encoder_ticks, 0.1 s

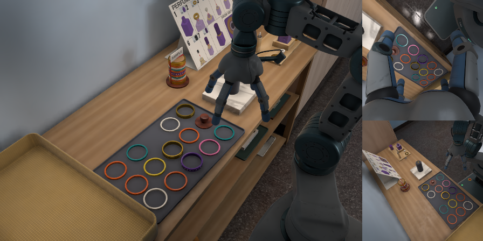R joints 60 -64 -17 107 -30 90 -57, 375 -92 261, 0 0 -100, 0 100 0, 160, tips 0 -93 158, 93 0 158, 0 93 158, -93 0 158. Torso joints 513. Base. Camera 38 511 843, 48 -54 -69, -76 -65 -2
2736,1316,1860,3262,1712,3070,1404,160,0,-93,158,93,0,158,0,93,158,-93,0,158,513,0,0,2048

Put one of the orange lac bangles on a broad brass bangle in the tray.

2740,1309,1859,3260,1711,3071,1408,160,0,-93,158,93,0,158,0,93,158,-93,0,158,513,18,1,2092
